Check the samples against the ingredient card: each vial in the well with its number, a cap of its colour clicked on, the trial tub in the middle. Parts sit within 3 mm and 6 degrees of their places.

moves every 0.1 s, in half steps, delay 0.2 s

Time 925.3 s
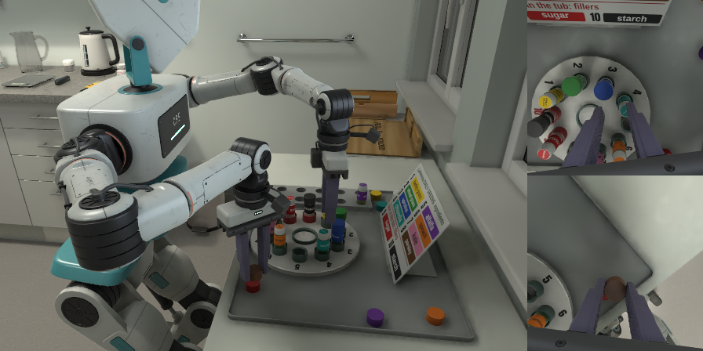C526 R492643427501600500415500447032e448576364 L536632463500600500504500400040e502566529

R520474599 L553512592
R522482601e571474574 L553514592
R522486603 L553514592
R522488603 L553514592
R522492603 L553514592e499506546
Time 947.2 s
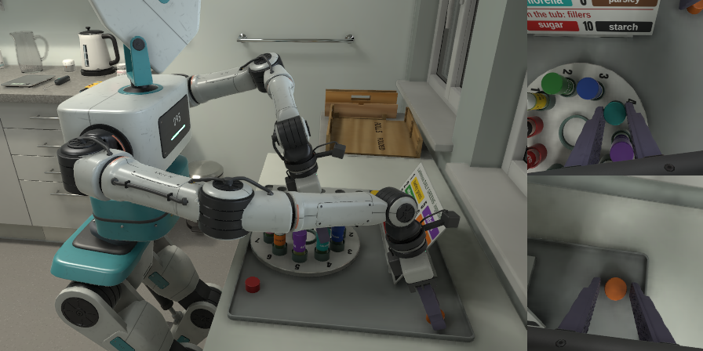C526 R582659409541591494486500401046e482588397 L532643456529596501504500400032e501563528

R500500500500500500468
hold
R498498500 L500498500
R494488501 L500486500
R487476505 L502474502
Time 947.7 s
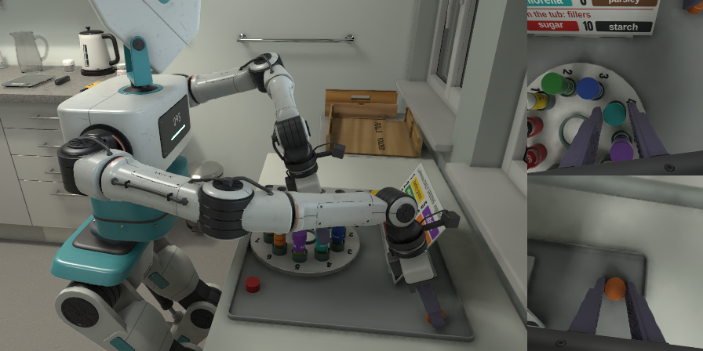C526 R582659409541591494486500401032e482588397 L532643456529596501504500400040e501563528

R460466516500502500500 L510462517500502500500
R429464525500504500500 L524458537500502502500
R410462533502504502500 L538466558500504504500
R405464541502506502500 L549482575500506504500e511490569
R405466547500506502500 L556496584500506504500
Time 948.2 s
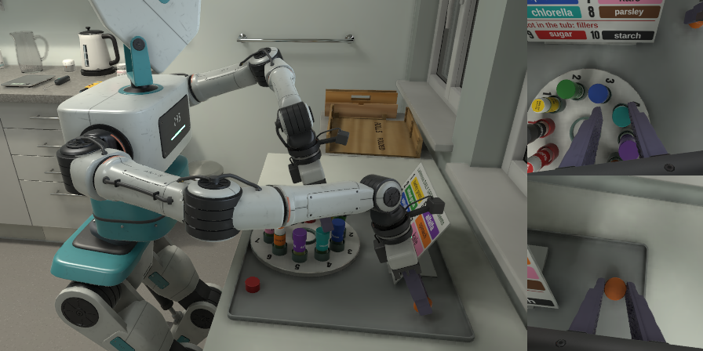C526 R574653412541591493484500401032e477583388 L535635460529596500503500400040e501560533

R404466551500506502500 L556502584501506506500
R408466553502506502500 L556508584501504506500
R412466555502506502500e485470490 L556512584502504504500
R413466561500506504500 L556512584500506504500
R413466565500506504500 L556512584500506504500
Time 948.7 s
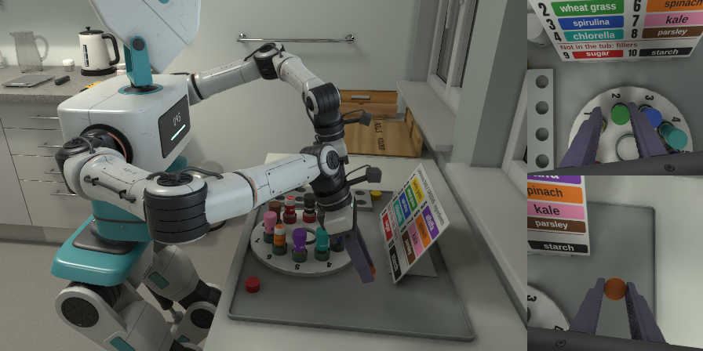C526 R548643424541591491479500402032e467576377 L549633482524597499498499400040e504560552

R416466570500506502500 L556514584502504504500
R420468572502506502500 L556512584502504504500
R424472577502506502500 L556514584502506504500
R426478579500504502500 L556516584502506504500
R432490577500504502500 L554522582502506504500
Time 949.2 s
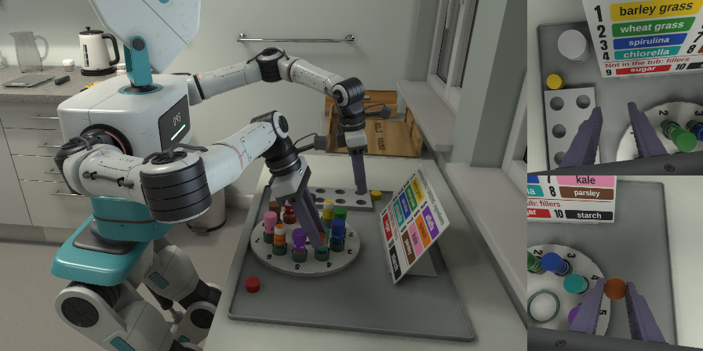C526 R525633442540591489473500404032e468568380 L565637506519598498492499400040e504566565

R443504571500504502500e536478560 L552526578
R461518548500504500500 L547536569500504502500
R479528526 L540542558500504502500
R493520511 L525540535
L513532515502502500500
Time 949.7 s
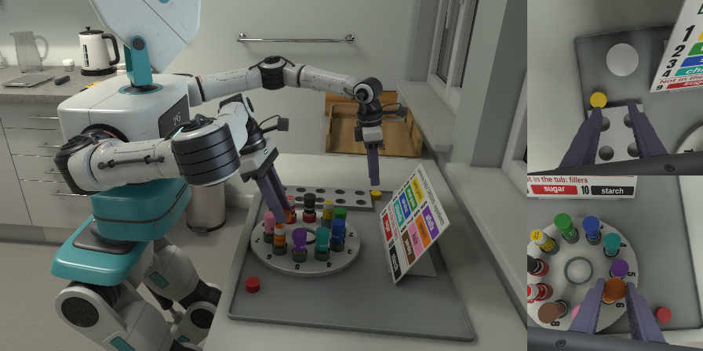C526 R508632460539591487469499405032e477563394 L579644528515599497487499401040e505574569

R500500500 L503518506
L502506500
L500500500
hold
R500502500
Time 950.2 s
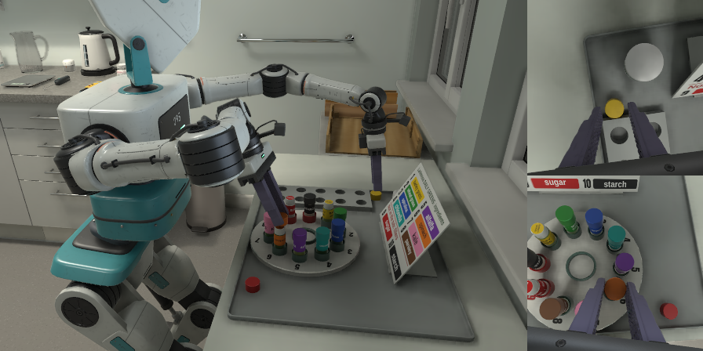C526 R507635462539591487469500405032e478564396 L582651533514599497486499401040e506578568

R498510502
R496518502 L500500498
R496520502
R498520500
R500522500 L500500500
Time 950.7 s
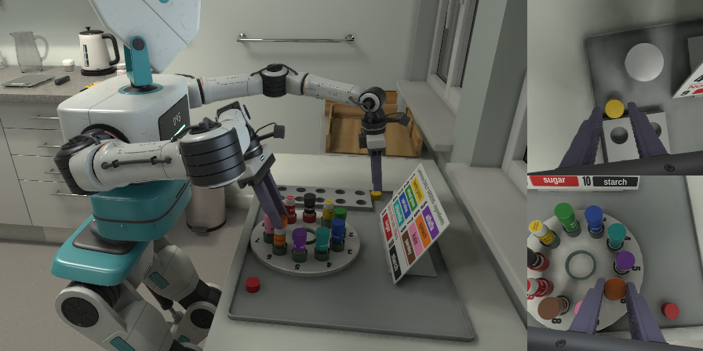C526 R507637462539591487469500405032e479565396 L582651533514599498486500401040e506578568

R500522500
R500522500
R500522500
R498528500
R500532500 L502502502
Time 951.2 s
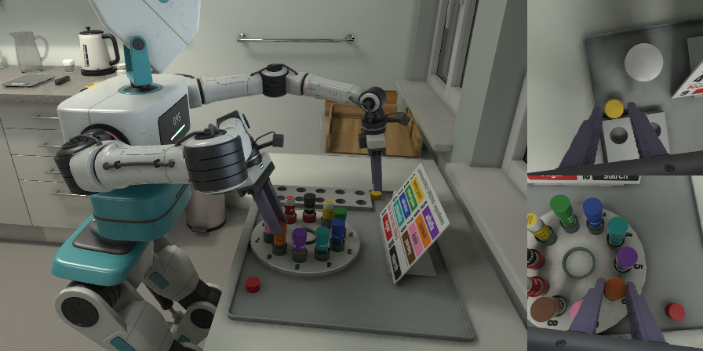C526 R507641462540591487469500405032e480567396 L582651533514599498486500401040e506578568

R498530500
L502502500
R498510500
R498496500
R498482500 L500500498
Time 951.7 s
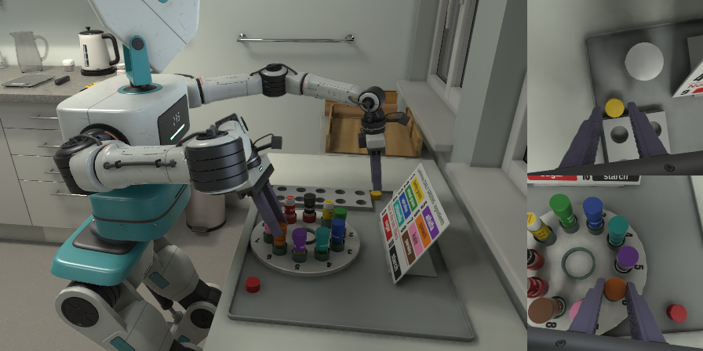C526 R507643462541590486469500405032e480568397 L582651533515599498486500401040e506578568

R500470500
R498478500
hold
hold
hold
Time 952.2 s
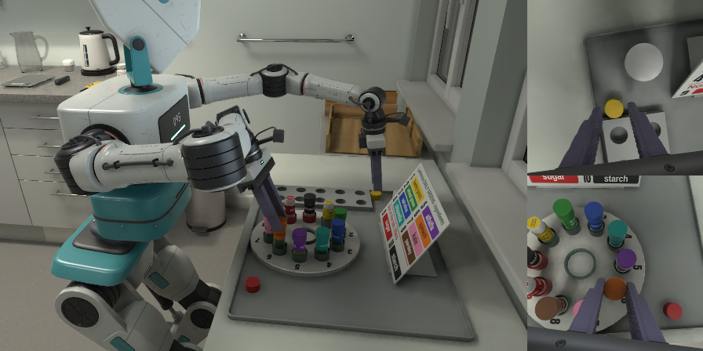C526 R507638462539591487469500405032e479566396 L582651533514599498486500401040e506578568

R500508500 L510516501
R500514500 L518532500
R500520500 L512532499
R498518500 L504518498
R498512500 L500508498
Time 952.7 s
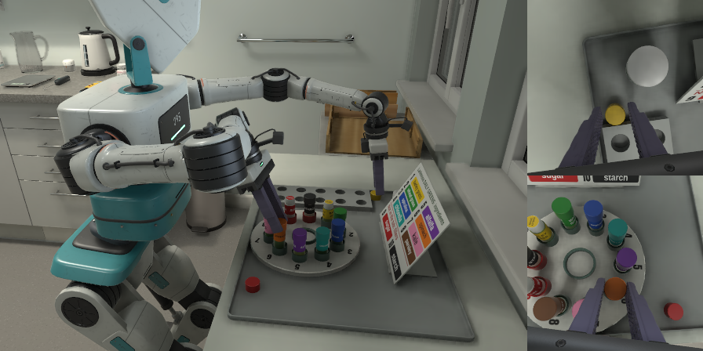C526 R507640462539591487469500405032e479567396 L585655533514599498486500401040e507581565

R500508500500500502510
R500504500500500502508 L499500494
L497500488
L499500488
L499500492
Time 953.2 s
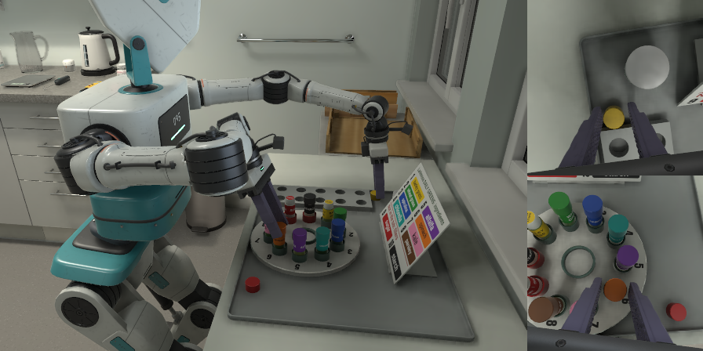C526 R507643462539591487469500405042e480568396 L585657532514599498486500401040e507582564

L496506498
L494512501
L491514505
L489514507
L491510505
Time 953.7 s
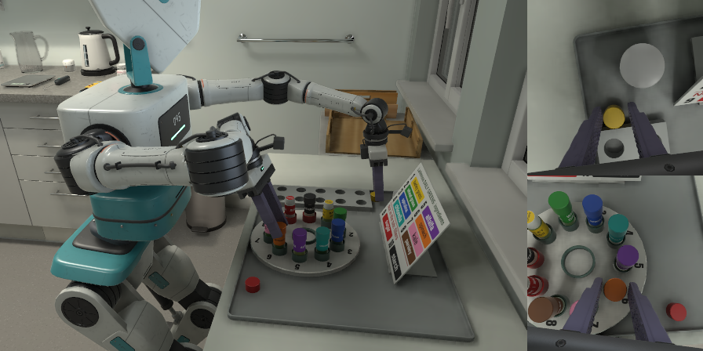C526 R507643462539591487469500405040e480568396 L584658530514599498486500401040e507582564

hold
hold
L500500500500500500460
hold
hold
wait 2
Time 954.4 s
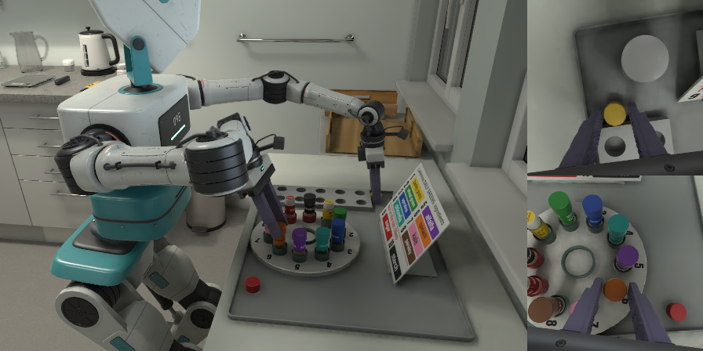C526 R507643462539591487469500405040e480568396 L582660531514599498486500401040e506583567

hold
R500498500 L500498500
R500486500 L500488500
R498470498 L498474498
R491456487502500504500 L485454486e495466510
R483452472505500513506 L469442471500504500500
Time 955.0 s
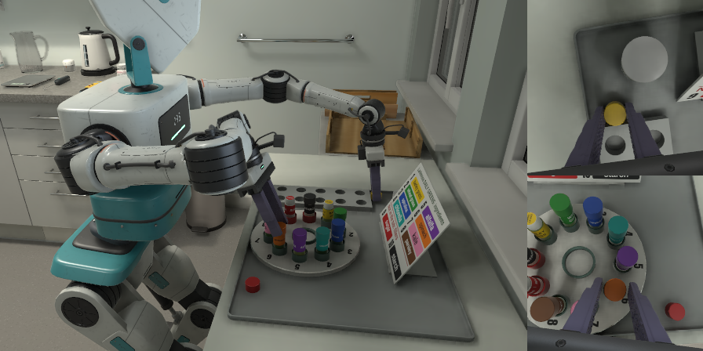C526 R507641462539591487469500405040e480568396 L582658531515599498486500401031e506582567

R471472449508500521500 L452442455500506500500
R459504429509500529500 L439450446500506502500
R454532419511500533500 L434456439500508502500
R452548419511500533500 L432462435500508502500
R457558427507500529500e438538439 L430468435500508502500
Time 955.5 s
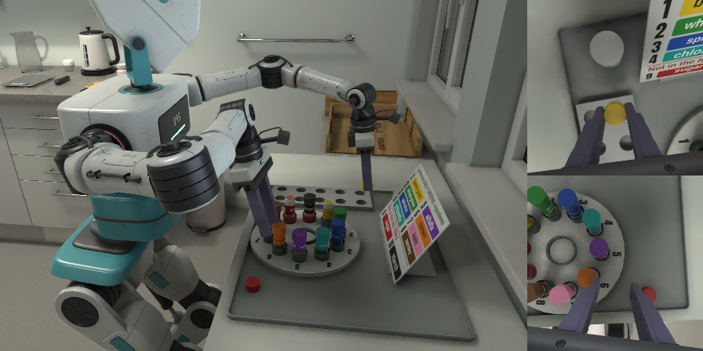C526 R499635449522597494469501405046e470567382 L571644520515599497482500402031e504572571

R466560442506500523500 L428472434500508500500
R480552464503500514500 L428474434500508500500e495470485
R490540483501502508500 L430476435500508502500
R497522494 L436484439500508502500
L441492446500508502500
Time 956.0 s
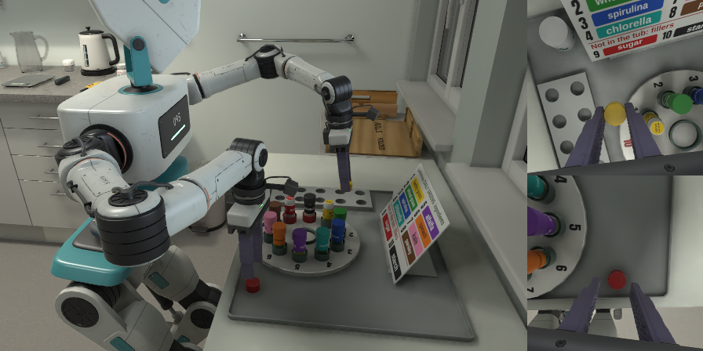C526 R490650434501600500470500405046e455577367 L551635502515599496474500403031e503564570

L458500460
L474510475498504500500
L489510489
hold
L500500500500500502500
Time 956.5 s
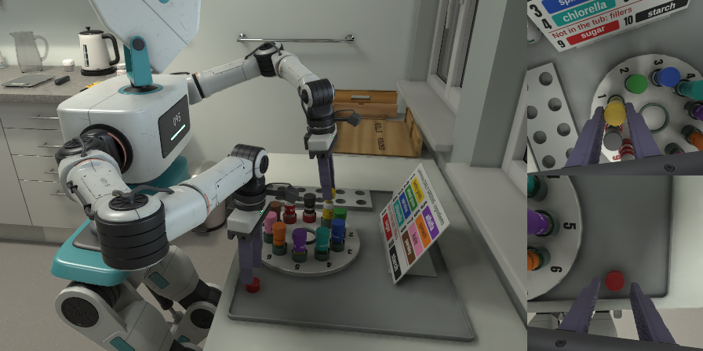C526 R490651433500600500469500405046e454579367 L539635491514599495469500405031e503561564

hold
hold
L502510500
L502520500
L502522500
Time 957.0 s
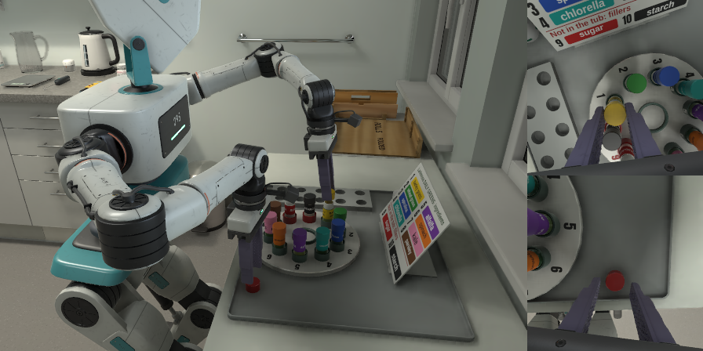C526 R490651433500600500469500405046e454579367 L539635491514599495469499405031e503562564

L500522500
L500522500
L500522500
L500520500
L500520500
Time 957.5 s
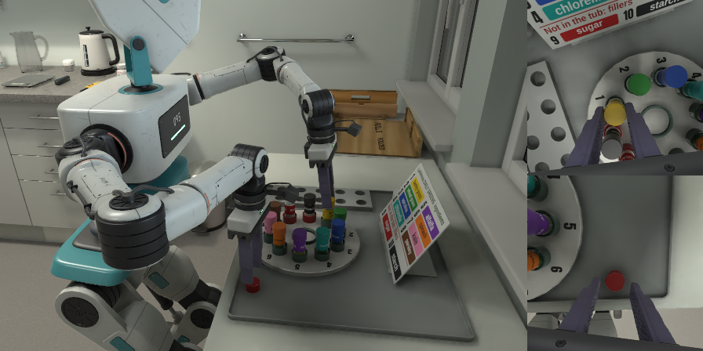C526 R490651433500600500469500405046e454579367 L540642491514599495469499405031e504565564

L500526500
L500530500
hold
L498528502
L498516502
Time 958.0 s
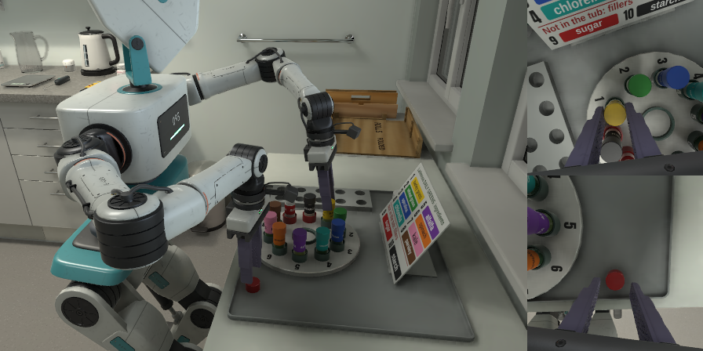C526 R489651433500600500469500405046e454579367 L540643491515599495469500405032e504566564

L498502502
L498488502e496486498
L498476500e496484498
L498478500e498490500
L498492502500500500500
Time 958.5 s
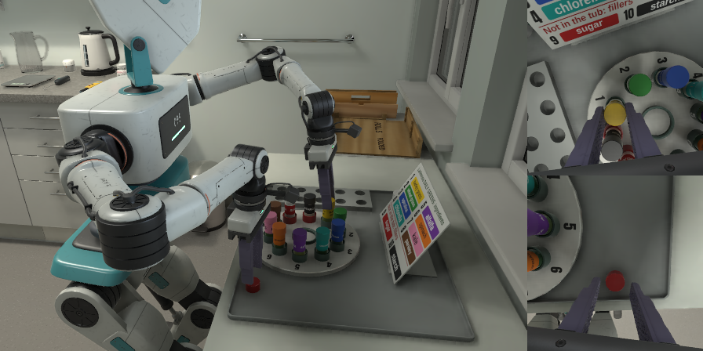C526 R490651433500600500469500405046e454579367 L540641491514599495469499405031e504564564

hold
hold
R500514500 L500504500
R500530500 L500510500
R500538502 L500514500
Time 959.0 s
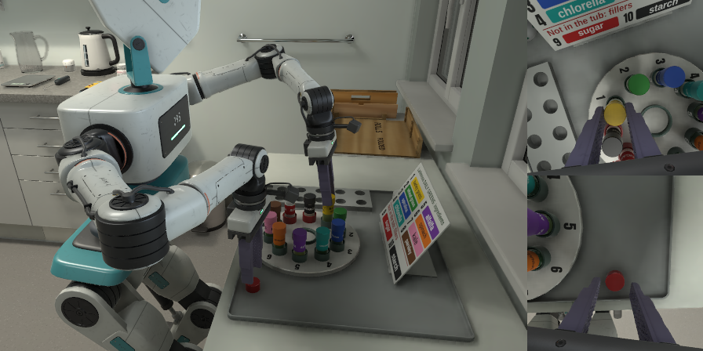C526 R490652433500600500469500405046e454579367 L540639491515599495469499405031e504563564

R500536500 L498514498
R500526500 L498510498
R500512500 L498506500
R500504500
hold
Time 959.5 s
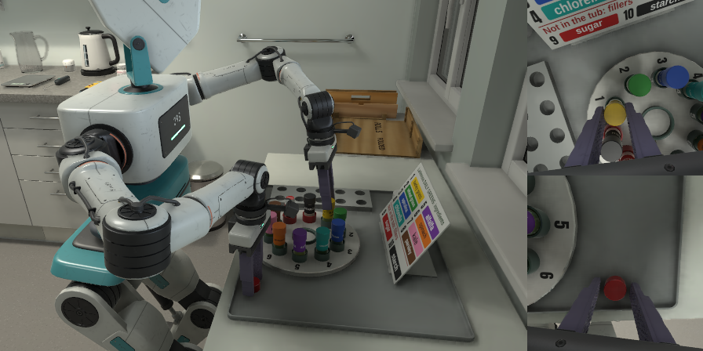C526 R490660433500600500469500405046e455582367 L540642491514599495469500405031e504564564

hold
R500500500500500500460 L500500500500500502510
R500500500500500500460 L500500500500500502508
R500500500500500500460
R500500500500498500462
hold
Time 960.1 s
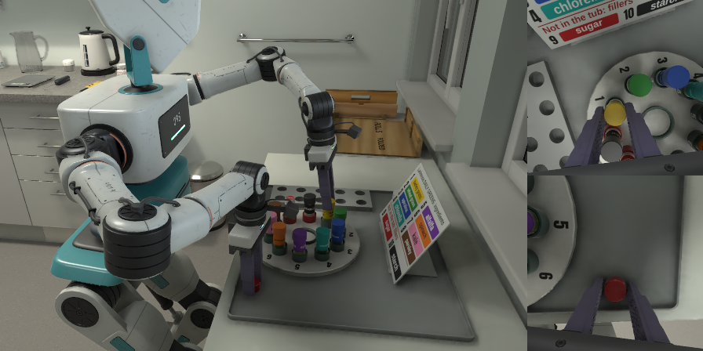C526 R490660433500600500469500405032e455583367 L540642491514599495469499405039e504565564

R500500500500500500500
R500494500 L500492500
R500480500 L500478502
R500458502 L507466515500500498500
R501432508 L520460538499500494500
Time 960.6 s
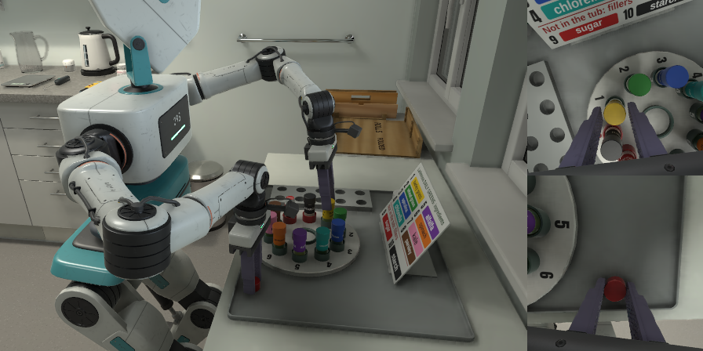C526 R490659433500600500469500405032e455583367 L540641491513599495469499405039e504565564

R509418525500498500500 L536466564497500490521
R517418546500496500500e539454534 L550482582495500487500
R526430565500494502500e557456552 L566498585495500485500
R532448582500494500500e568464567 L578508580496500483500
R535468592500494500500e570474578 L588514565496500483500
